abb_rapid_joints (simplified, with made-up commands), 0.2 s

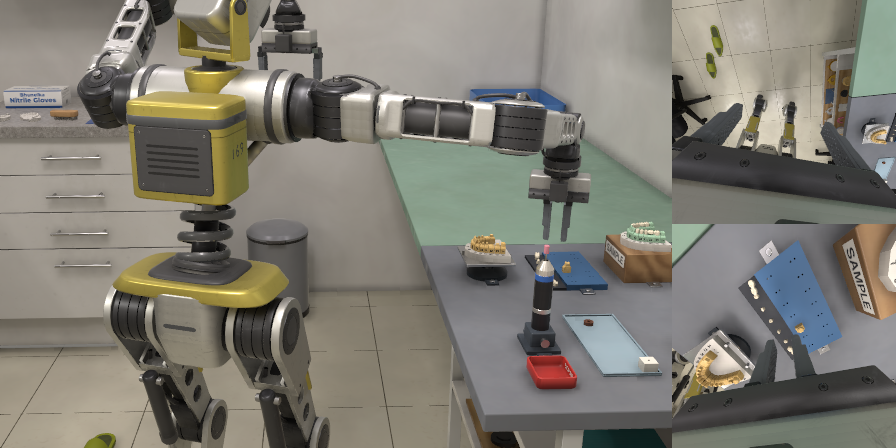R joints 96 97 -107 88 -90 79 -9, 307 -584 87, 0 0 -100, 0 -100 0, 22. L joints 123 12 -97 85 122 -93 72, 404 -3 334, 0 0 -100, 0 -100 0, 110. Torso joints 414. Base. Camera -1240 -626 612, 90 29 -32, 30 -95 0
T_ROB_R: MoveAbsJ [96.1,97.4,-106.9,87.9,-90.2,79.4,-9.3], v10, fine, tool0;
T_ROB_R: g_MoveTo 22.0;
T_ROB_L: MoveAbsJ [122.7,12.2,-96.5,85.4,121.6,-93.3,72.4], v10, fine, tool0;
T_ROB_L: g_MoveTo 110.0;
Set_torso [414.4];
Set_base [0.0,0.0,0.0];

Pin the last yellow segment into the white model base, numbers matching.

T_ROB_R: MoveAbsJ [93.4,95.1,-108.7,81.2,-87.8,75.2,-30.1], v150, fine, tool0;
Set_base [-0.1,0.1,0.0];
